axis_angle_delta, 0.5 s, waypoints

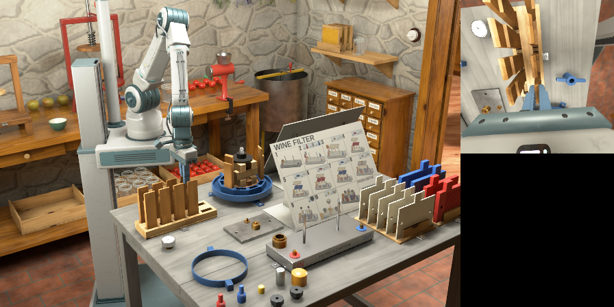R 206 -405 136, 0 1 -100, -44 90 0, 7. Base. Camera 199 -2069 882, 9 93 -37, 99 -11 -2

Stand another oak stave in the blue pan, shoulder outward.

position: 0.9 0.4 7.5; rotation: -0.02 0.01 1.00 6.6; gripper: 0.0
base: 0.0 0.0 0.0
